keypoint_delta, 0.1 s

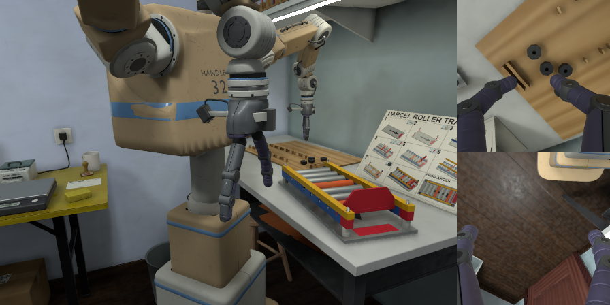R 28 182 460, 0 100 0, 50 0 87, 126, tips 0 -74 146, 0 74 147. L 342 282 1391, 0 100 0, 12 0 99, 38, tips 0 27 146, 0 -27 146. Base. Camera 428, -1 24 97, 100 3 0

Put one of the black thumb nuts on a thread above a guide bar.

R500500499500501500500501500i500500500 L498519500499499497500499506t500500500i500500500 B500500500
